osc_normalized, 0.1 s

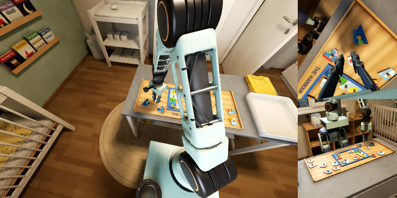R 421 182 70, 0 -1 -100, 59 81 -1, 24. Base. Camera -11 149 727, 54 11 -83, 20 -98 0

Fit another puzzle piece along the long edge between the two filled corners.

[-0.010, 0.101, -0.001, -0.003, 0.002, -0.089, 0.66, 0.000, 0.000, 0.000]
